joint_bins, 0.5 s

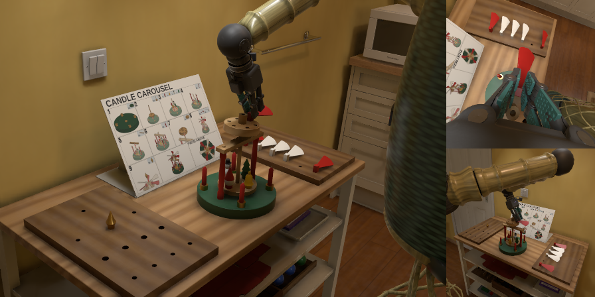R joints 114 54 48 120 85 92 -13, 595 -374 278, -13 -46 -88, -97 26 1, 13. Torso joints 827. Base. Camera 143 893 752, 36 -84 -41, -91 -41 6

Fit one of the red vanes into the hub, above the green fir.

131 125 127 129 130 135 130 0 128 128 128 128
